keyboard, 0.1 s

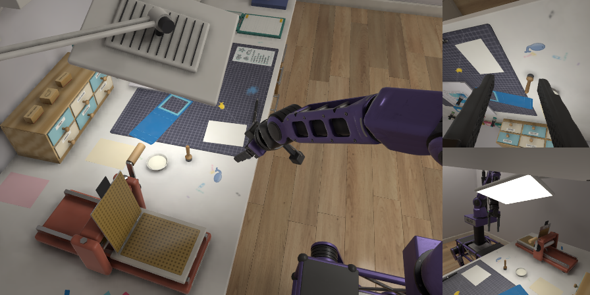R 62 714 632, -29 84 47, -62 21 -76, 53. Camera 891, 0 74 67, 100 0 0

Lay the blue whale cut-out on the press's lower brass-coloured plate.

> a5 f11 w2 i4 q6 l3 x5
